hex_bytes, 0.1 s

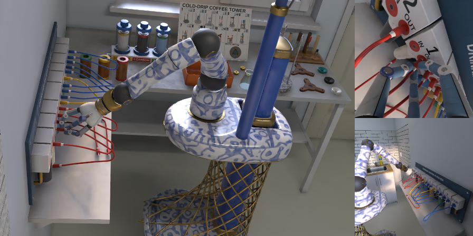R -240 1063 1296, -75 66 -8, -42 -38 83, 9, tips 0 -10 146, 16 9 145, -7 4 147. Base. Camera 1253, 9 59 80, 99 -14 0

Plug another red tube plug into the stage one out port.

818813822800800800F4D8008008008008008008008008007FC800802
